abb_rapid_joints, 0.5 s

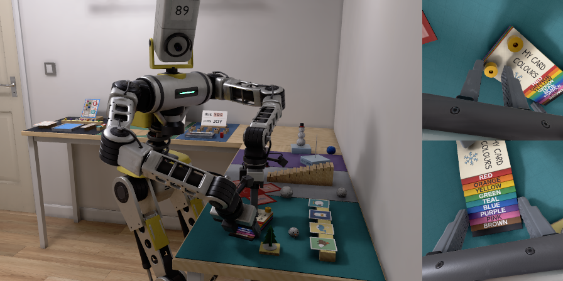R joints 68 45 -87 68 -56 68 -92, 491 -187 16, -13 65 -75, 98 18 0, 70. L joints 86 -3 -105 70 92 -75 -72, 447 -72 39, 0 0 -100, 58 -81 0, 27. Torso joints 395. Base. Camera 1053 -1014 512, -62 75 -24, 77 63 0
T_ROB_R: MoveAbsJ [67.6,44.6,-86.5,67.6,-56.0,68.4,-92.0], vmax, fine, tool0;
T_ROB_R: g_MoveTo 69.7;
T_ROB_L: MoveAbsJ [86.5,-2.9,-105.1,69.7,91.8,-74.7,-71.8], vmax, fine, tool0;
T_ROB_L: g_MoveTo 27.0;
Set_torso [394.7];
Set_base [0.0,0.0,0.0];

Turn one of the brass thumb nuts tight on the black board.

T_ROB_R: MoveAbsJ [66.8,44.0,-86.6,66.3,-55.9,68.1,-93.0], vmax, fine, tool0;
T_ROB_R: g_MoveTo 61.8;
T_ROB_L: MoveAbsJ [85.4,-3.0,-105.2,69.1,90.9,-74.5,-2.8], vmax, fine, tool0;
Set_torso [402.5];
Set_base [-0.2,0.0,0.0];
